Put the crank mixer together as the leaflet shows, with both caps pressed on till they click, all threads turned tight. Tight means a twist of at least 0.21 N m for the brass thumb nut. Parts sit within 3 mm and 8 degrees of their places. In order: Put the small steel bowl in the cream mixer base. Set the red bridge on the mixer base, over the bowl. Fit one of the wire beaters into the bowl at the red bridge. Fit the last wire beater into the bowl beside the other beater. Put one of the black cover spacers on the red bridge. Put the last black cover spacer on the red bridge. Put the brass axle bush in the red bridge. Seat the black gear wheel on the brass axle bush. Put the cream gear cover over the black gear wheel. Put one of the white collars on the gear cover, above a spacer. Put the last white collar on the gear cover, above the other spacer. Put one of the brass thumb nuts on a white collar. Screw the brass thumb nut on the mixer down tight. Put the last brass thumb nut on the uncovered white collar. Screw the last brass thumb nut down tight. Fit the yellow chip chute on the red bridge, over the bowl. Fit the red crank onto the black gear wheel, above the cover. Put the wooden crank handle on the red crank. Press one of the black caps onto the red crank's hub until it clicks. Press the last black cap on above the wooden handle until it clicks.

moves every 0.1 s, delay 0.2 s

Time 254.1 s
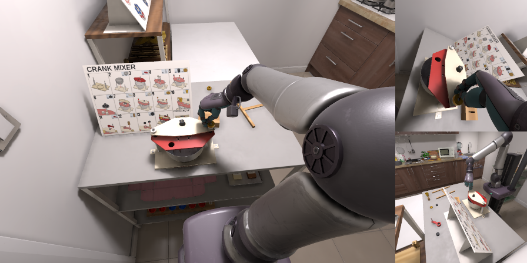C552 R510620353500600500409500542000t515559617i526557627m507562629r490540566l479539560e533530265

Rt502510494i494481492m499478488l501500497
Rt502509495m499479489r500500497
Rt503508496r500500497l501501498
Rt502504498i491486493m504487493l500500498
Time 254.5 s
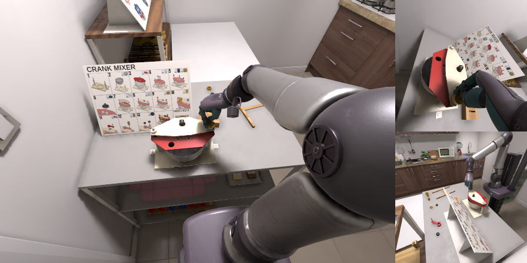C552 R510620352500600500409500542000t515563615i528552626m502554625r490540563l479539557e533530265

Rt502503499r500500497l500500498
Ri493484493l500500498
Ri496480491m499485492r500501497l500501498
Rl500501498
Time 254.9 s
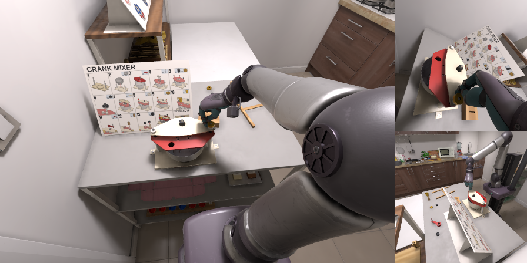C552 R510620353500600500409500542000t516567613i523555627m506555625r491540560l479540555e533530265

Rt501499501i497482492m500487493r499501498l500501498e496500499
Rt500492505i494489496m501492496r499501497l500501498
Rt499485508i495495498m502496498l500501498
Rt497480510i495497499m501499500r500501498l500501498
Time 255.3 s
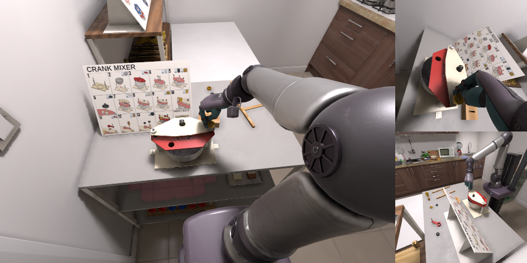C552 R510620353500600500409500542000t517566614i529551625m505554625r490541557l478541552e533530265

R505500496500504500500i497496498m501498499r500502501l500500501
R505500497500510500500t497482508r500501503l501499502
R505501497500516500500t498488506i496491497m500493497r500500504l501499503
R504501497500520499500t499498501i495486495m500488494e506500481
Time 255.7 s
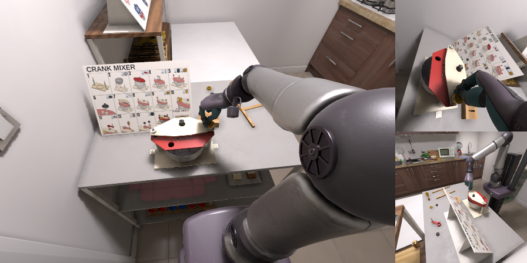C552 R510620353500600500410500544000t517562616i527555626m505557626r490542556l478542551e532530265

R504501497500522499500t501507495i493482492m500483491r500500501
R504501497500523499500r500501498l500500499
R504500496499524500500i491485493l500501498
R505500495499523500500t499506496
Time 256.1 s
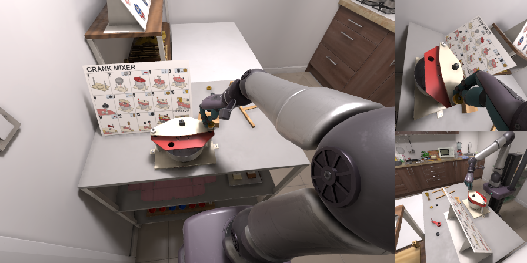C552 R510620353500600500420500561000t519564616i529551625m508557626r490542559l479541553e533530260

R505500496500523500500r500500499
R505500496500523500500
R505500496500523500500
R505501496499523500500r499501499
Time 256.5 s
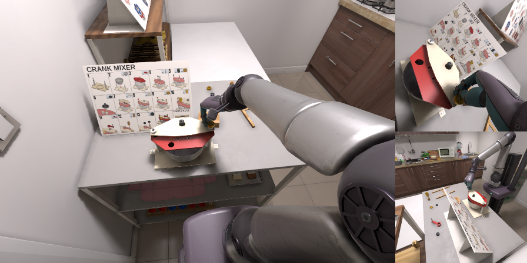C552 R510620353500600500438500578000t519564615i528551625m509558626r490543557l478542551e536530254

R505501496500522500500t497498501i493490495m496486493r499501498l500501498
R505500497500522500500t496491505i495494497m497490496
R505500497500523500500t495483509i497499499m498493498r500501498
R506500498500523500500t497482509i499500499m500494498r500500501l500499501
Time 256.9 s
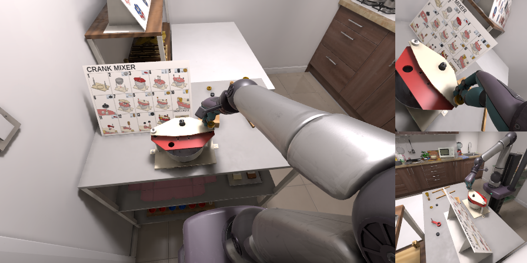C552 R510620353500600500458500591000t518564615i527550625m507559626r490543555l478542550e537531250

R506501498500524499500i499499498r500499503l501498502
R506501497499523499500t497488505i498495497m499490495r500498504l501498504
R506502497499523499500t498499500i496490496m499484493
R506502496499523500500t500507494i494486494m499479489r500500501l501500501
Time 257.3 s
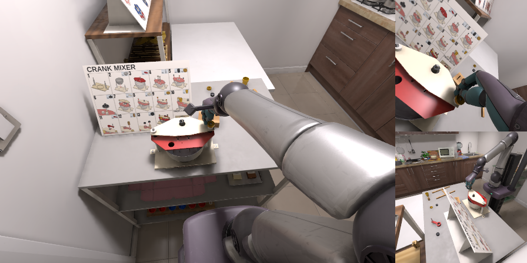C552 R510620353500600501480499598000t517562617i526551624m506560628r490543557l478541551e535531247

R506501496499524499500i494487495r500501499l500501499
R505501495499524499500i494489496r500501498l500501498
R505501495499524499500t502503498m505483491
R505501495499524499500i494490496r500500498
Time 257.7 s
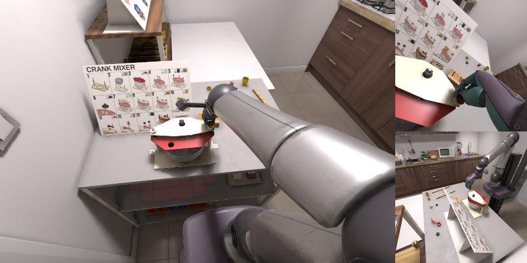C552 R510620353500600500504500600000t516566613i527548623m500557626r490543558l478541553e533531247

R505501495500524499500
R505501495500524499500
R505501495500521499500t502500500i495492496m506484492r500501498l500501499
R505501495499517500500t501493505i497496498m506487495l500501498
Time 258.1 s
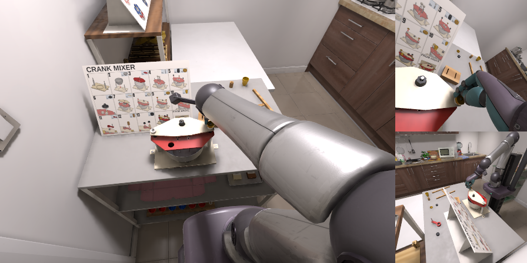C552 R510620353500600501527500596000t515566614i526546624m499559627r490543556l478542551e531531248

R505501495499513500500t500486508i498500499m505490496r500501498
R504502495499510500500t498481510i499502500m501492497
R504502496499509499500r500499502l501499502
R504502496499508499500t499493504i497495498m500485493r500499504l501498504
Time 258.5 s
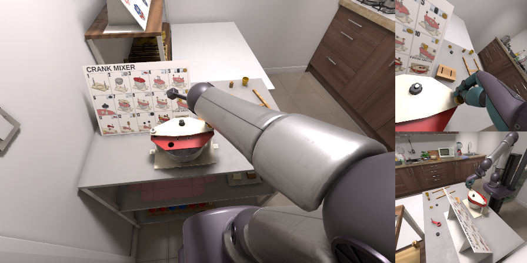C552 R510620353500600501543499590000t516564616i526548624m506562628r490544554l478543549e531531251

R504502496499511500500t500502497i495489495m500479489
R504503496499516500500t501506494i495487494m499477488r500500501l501500501
R504502496499520500500r500500499l500501499
R503502495499522500500t499505496i493490496m496478489
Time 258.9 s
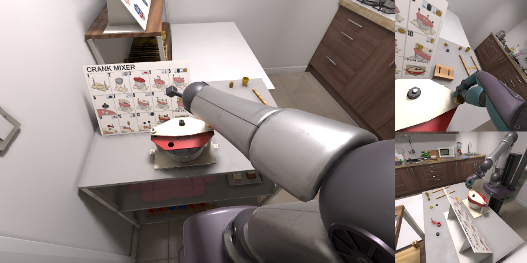C552 R510620353500600501551499586000t518564616i526548624m508562628r490543558l478541553e531531254

R503501495499523500500
R504501495499523500500r500501499l500500499
R506502495499521499500i496487494m495475488
R508502493498517499500
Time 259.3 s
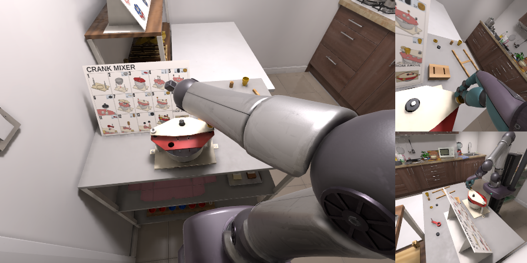C552 R509620353500600501569499573000t514564615i522548625m510565629r490542557l478542552e532530259

R507502493498513499500
R507502493498510499500
R506502493499509500500
R507502493499509500500
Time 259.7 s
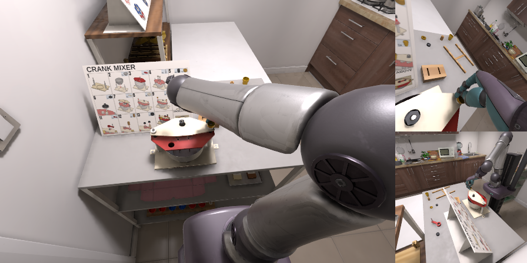C552 R510620353500600501580499560000t514563615i522547624m511564629r490543556l478542551e533530265

hold
R506502493498505499500
hold
hold
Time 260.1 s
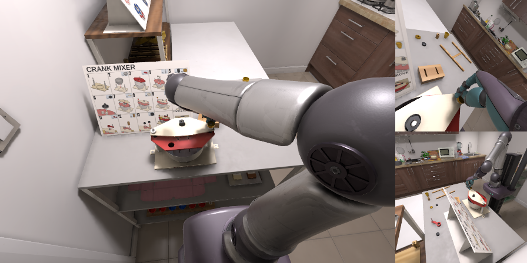C552 R510620354500600501584500554000t514563615i522546624m511565629r490543556l478542551e533530267

hold
R501499498500500500500
hold
hold
hold
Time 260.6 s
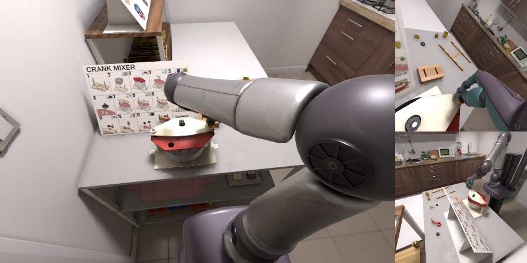C552 R510620354500600501584499554000t514563615i522546624m511564629r490543556l478542551e533530269

hold
R501500499500500500500
hold
Rt503506497i498490494
Ri498490493
R501500499500500500500t503506498i500490493
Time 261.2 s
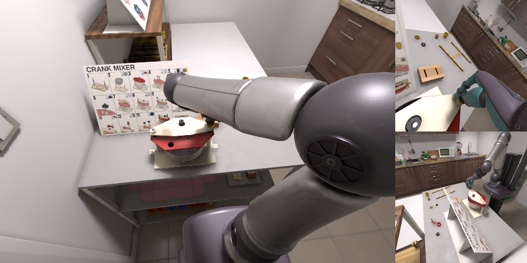C552 R509620355500600502584499554000t513563615i522546624m511564629r490543556l478542551e532530270

Ri503491493m495477489
Rt506507499i503496496
Rt505506499
R502500497t505505499i503497496m496480492
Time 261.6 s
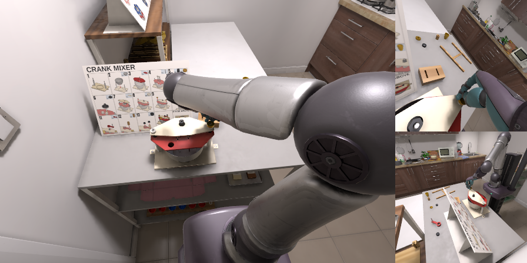C552 R509619355500600502584499554000t509562615i518542620m510563629r490543556l478542551e532530270

Rt501493504i504505501m497487495r500499502l501500501
Rt499473509i506521504m498502498r500499503l501499503
Rt498460510i506533505m500512499r500497508l501498507
R501501497t499453510i502527504m499513500l500498505
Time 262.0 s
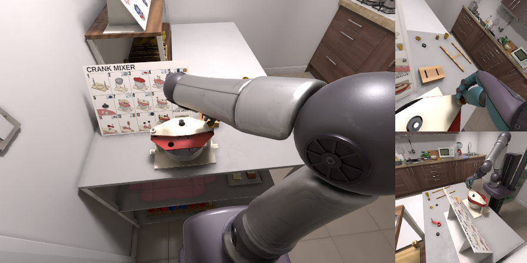C552 R509619355500600502584499554000t511563617i522542617m507564630r490543556l478542551e532530270

Rt499450508i499517502m499510499
Rt501448505i498506501m500503498r500500502l500500502
Rt504450503i498503501r500500502
Rt505453503i498501501
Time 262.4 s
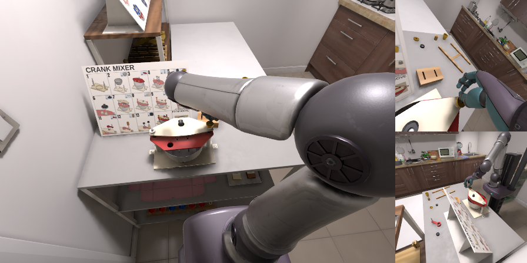C552 R510619356501600503584498554007t513554620i527573623m506576629r490540564l478539557e532530270

Rt505460503m500500499l500500501
R501504499t500493501i499499501
R505501495499498500500t496509502m500499499
R508502491498496500500t495513502l501500501
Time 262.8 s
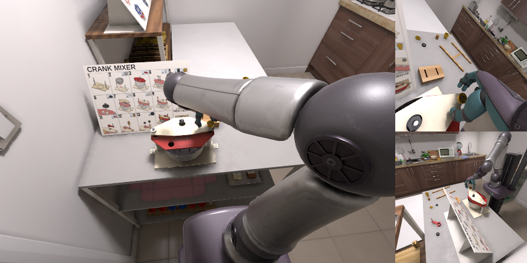C552 R509620355500600502584499554055t519507623i525576624m506576627r490540566l478539559e532530270

R507502491498490500500t498510500i499500501
R505501494499485500500
R504500497499480500500
R503500498500477500500
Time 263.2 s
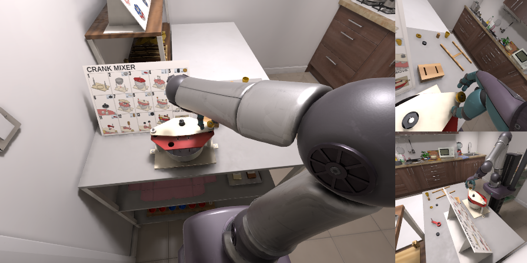C552 R510620353500600500582500558045t515516625i524576625m506576626r490540566l479539560e532530267

R502500498500476500500
R502499498500475500500
R502499498500475500500
R502500498500475501500
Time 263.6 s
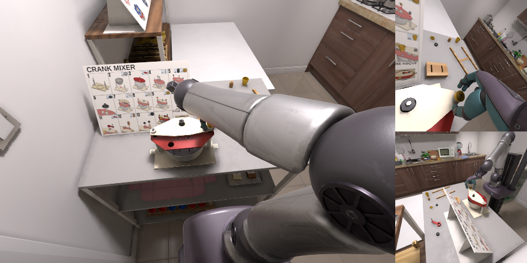C552 R511621352500600499567500574043t515518624i524576626m506576626r490540566l479539560e532530260

R502500498500476501500
R502500498500476501500
R502500499500475500500
R502500499500475500500
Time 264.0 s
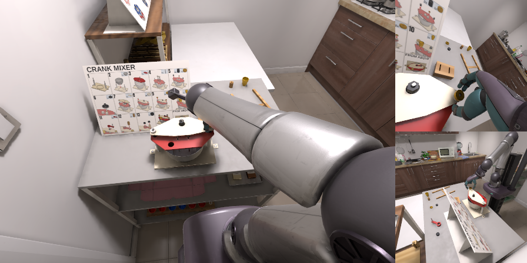C552 R511621352500600499545501590043t515518624i524576626m506576626r490540566l479539560e531531252

R502500499500475500500
R502500498500475501500
R502500498501476501500
R502499499501476501500
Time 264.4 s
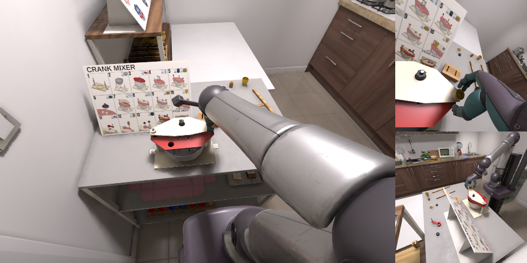C552 R511621352500600498519502598043t515518624i524576626m506576626r490540566l479539560e531531248

R502499499501475500500
R502500499500475500500
R502500499500476500500
R502500499500478500500
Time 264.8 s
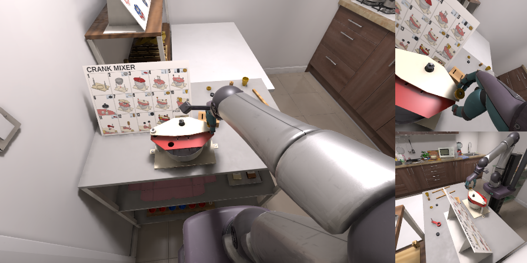C552 R511621351500600499493501600043t515518624i524576626m506576626r490540566l479539560e533532246

R502500499501482500500
R501500499501487500500
R501500500500492500500
R501500500500496500500
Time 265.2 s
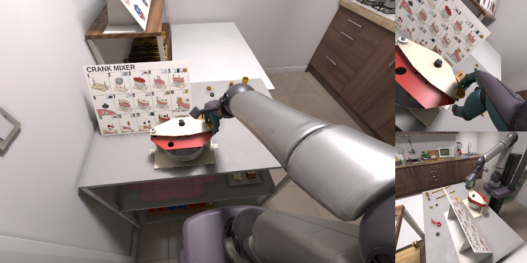C552 R512621351500600499470501595043t515518624i524576626m506576626r490540566l479539560e536532247

hold
hold
hold
hold
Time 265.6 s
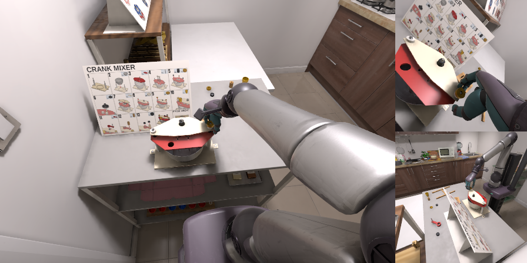C552 R512621351500600499463501593043t515518624i524576626m506576626r490540566l479539560e536532248

R498498502500499500500
R496497505501498501500t500504501i500494500m500494500
R496497505t500504501
Rt500504500i500494500m500494500
Rt500506500i500494500m500494500
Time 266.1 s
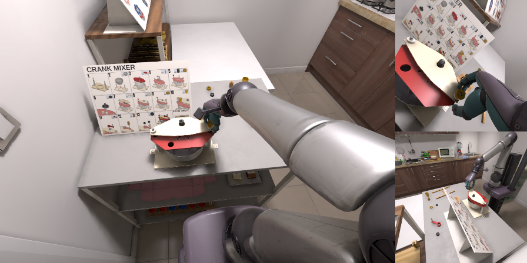C552 R511621352500600499462501593038t515520625i524573626m506573626r490540566l479539560e536531249

Rt500506500i500494500m500494500
Ri500494500m500494500
Rt500506500i500494500m500494500
Rt499506499i500494499m500499499
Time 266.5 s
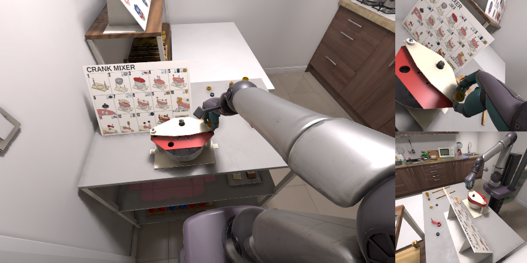C552 R511620352500600500461500592025t515526625i524565626m506566626r490540566l479539560e536531249

Rt500507498i499497499m500496498
Rt501518494i498492497m499490495r500500498l500500498
Rt502523492i498489496m499487495r500500497
Rl500500497
Rm500487495r500500497
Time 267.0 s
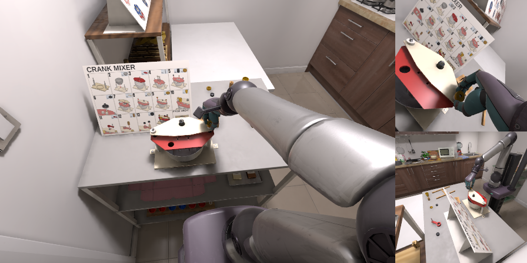C552 R511620352500600500461500592019t515529624i524563625m506565626r490540565l479539559e536531249

Rr500500497l501500498
Rl501501498
Rr500500497l501501498
hold
Rr500500497l500500498
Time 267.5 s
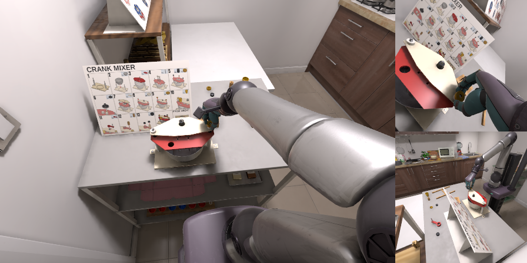C552 R511621352500600500461500592019t515530624i524562625m507564626r491540561l479540555e536531249

hold
R500499500500501500500r499501498l500500498
R500499500500507500500
R501499500500513500500
R501499500500519500500r500501499l500501499
R501499500500521500500t503523492i498489496m499486494
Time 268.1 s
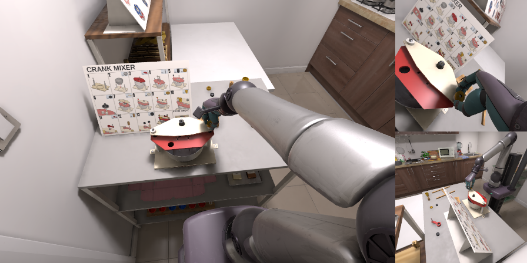C552 R511621352500600500463500593019t515529624i524562625m507564626r490541557l479540552e536531249

R501499500500522500500t505526490i497488495m499484493r500501499
R501499500500522500500t506529488i497487495m498483492r500501499
R501499500500523500500t508531488i497486495m498482492r500502499
R502499500500522500500
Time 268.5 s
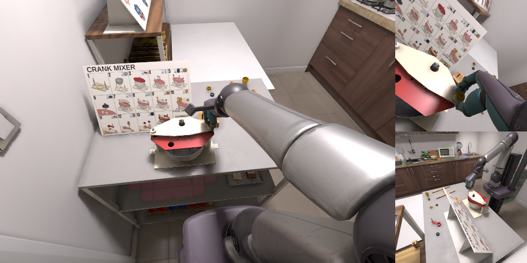C552 R511620352500600500482500598018t513530624i524561625m507565626r490541557l478541552e535532247

R502499500500519500500t511530488
R502499500500514500500
R502499500500511500500
R502499500500509500500
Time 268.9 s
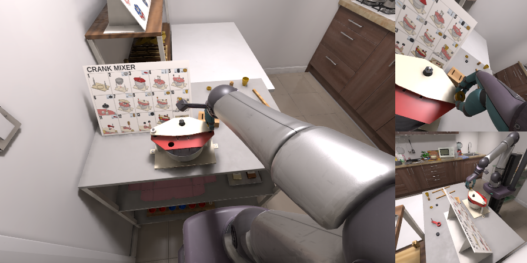C552 R510621352500600500505500600017t510530624i525560625m505564625r490543556l478541551e533532247

R502499500500509500500t513530488
R502499500500508500500
R502499500500508500500
R501500500500499500500
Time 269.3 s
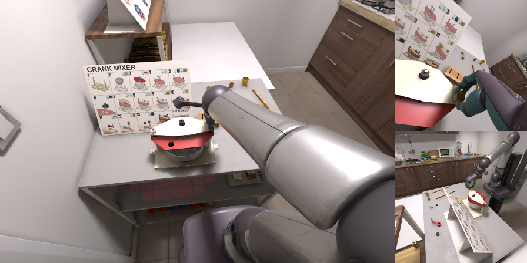C552 R510621352500600500515500599017t510530624i525560625m505564625r490543556l478541551e532531248

Rt514531487i496486494
hold
hold
hold
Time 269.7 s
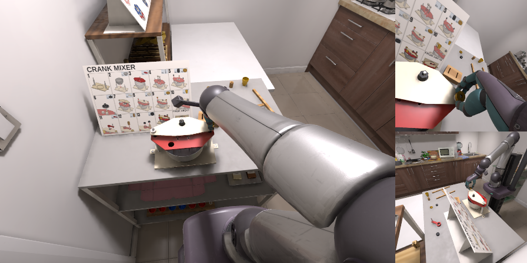C552 R510621353500600500517500599017t511530624i525560625m505563625r490543556l478541551e532531248

Rt511522492i498490496m501488495
Rt503507499i499497499m500496499
Rt500499500i500501500m500501500
Rt500497500i500503500m499503500
Rt501495499i500506500m500505499
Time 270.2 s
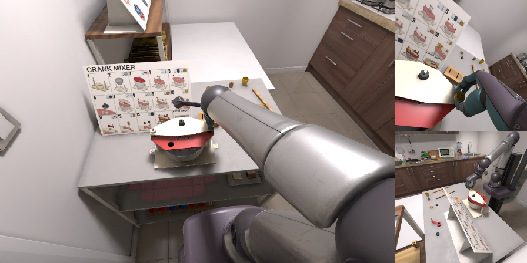C552 R510621353500600500516500599019t511529624i524561625m505564626r490543556l478541551e532531248

Rt503491499i500511500m501510499r500499502l500499504
Rt504493500i499510500m501507500r500498506l500499503
Rt503496500i499506500m501503500r500498504l501497504
R501497499t502500501i499501501r500498506l501499504
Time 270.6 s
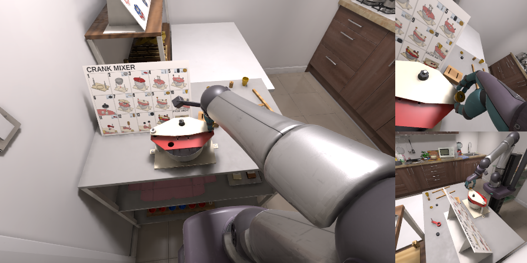C552 R510621353500600500516500599033t512522623i524570625m505572625r490543557l478541553e532531248

R501488499m501499500r500499505l500499504
R502480501r500500502l500500502
R504477510r500500502l500500502
R508479522r500500502
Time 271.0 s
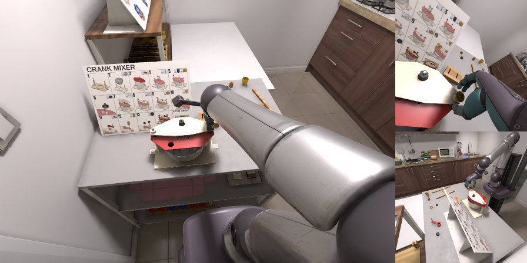C552 R510619352500600500516500599037t515521624i523573626m506573625r490540564l479539558e532531247

R513487540500501500500
R517495555500502500500
R520505565
R522513569500502500500
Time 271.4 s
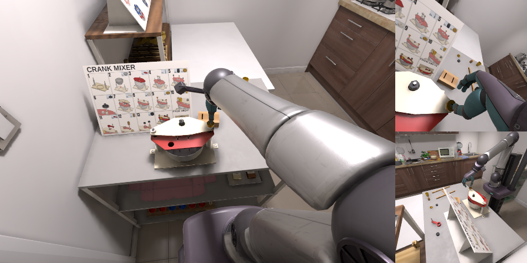C552 R513613360500600500517500599037t515521624i523573626m506573625r490540566l479539559e532531250

R521519570500502500500
R521523569501502500500
R521524569501502500500
R520525569501502500500
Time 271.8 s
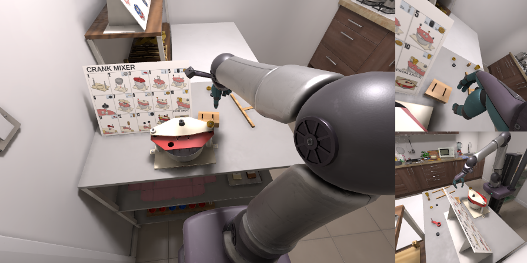C552 R519617381500600499519501598037t515521624i523573626m506573625r490540566l479539559e532530270

R520525568501502500500
R520525568501502500500
R520525568501502500500
R519525568501502500500
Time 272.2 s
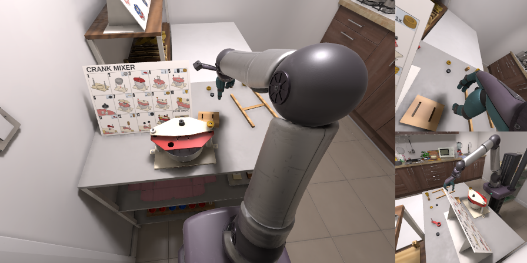C552 R526625402500600499521501598037t515521624i523573626m506573625r490540566l479539559e534535292

R517525569501503500500
R512526569501503500500
R499527567501504500500
R485528563502505500500
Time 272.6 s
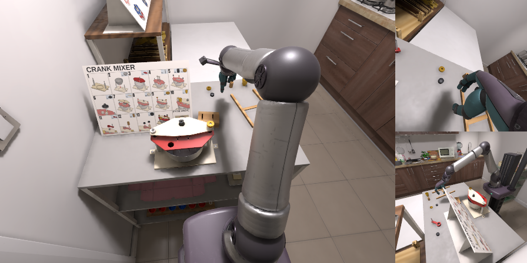C552 R532632423500600499523501597037t515521624i523573626m506573625r490540566l479539559e536545312

R470529556502505500500
R461528548501505500500
R461524536501504500500
R468518525501503500500
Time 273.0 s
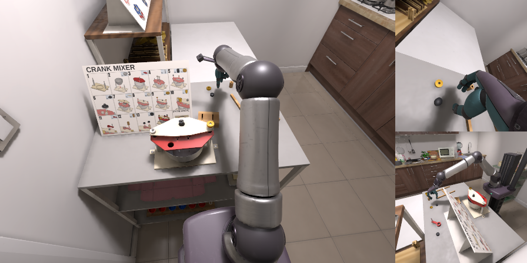C552 R528641443500600499528501596037t515521624i523573626m506573625r490540566l479539559e534561329

R480511514
hold
hold
R499500500
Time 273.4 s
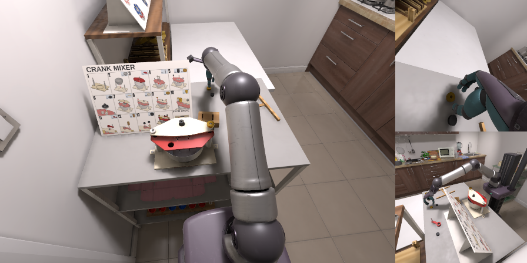C552 R519647451500600500531501595037t515521624i523573626m506573625r490540566l479539559e526574338

hold
R500499499
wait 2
R501503499
R500509500
R500515500
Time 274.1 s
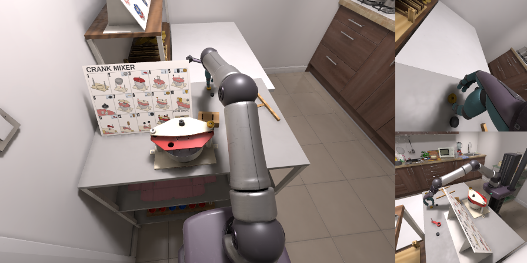C552 R518648452500600500531500595037t515521624i523573626m506573625r490540566l479539559e526575339

R500519500
R500519500e502510505
R500517499
R501512499
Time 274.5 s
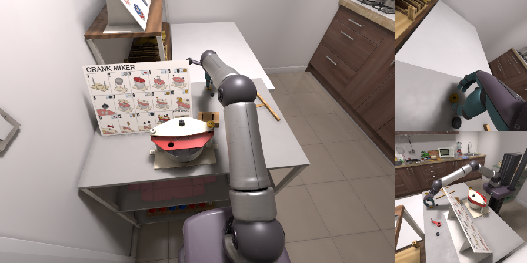C552 R518651452500600500531500595037t515521624i523573626m506573625r490540566l479539559e525577340

hold
R501503499
hold
Rt500502500i500497500m500499500
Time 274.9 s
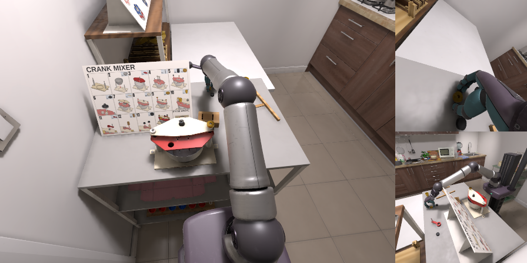C552 R518656452500600500531500595037t515521624i523573626m506573625r490540566l479539559e526578341

Rt500505500i500493500m500495500
Rt500505500
Rt500505500i500493499m500495500
Rt500505500i500493499m500495500
